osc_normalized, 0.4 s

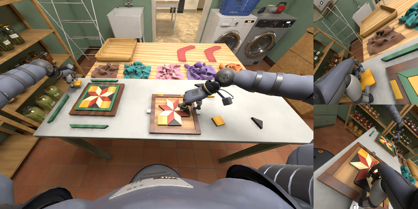R 416 -209 38, -4 -2 -100, 12 99 -2, 25, tips 16 19 107, 16 73 109, 6 45 64, -10 42 56, -22 41 51. L 710 471 23, 1 0 -100, -99 -13 -1, 27, tips 16 -18 107, 16 -77 108, 6 -43 69, -10 -40 62, -21 -39 56. Camera 125 -7 501, 60 -6 -80, -11 -99 0

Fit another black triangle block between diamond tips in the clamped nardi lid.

[-0.119, -0.463, 0.017, -0.001, -0.018, 0.089, 0.49, 0.000, 0.000, 0.000, 0.005, -0.006, -0.006, 0.000, -0.006, 0.040, 0.000, -0.003, 0.023, -0.001, 0.003, 0.017, -0.199, -0.370, 0.173, -0.011, 0.012, -0.037, 0.74, -0.001, -0.016, 0.000, 0.002, 0.007, 0.000, 0.000, 0.000, -0.020, 0.001, -0.006, -0.018, -0.003, 0.000, -0.013]
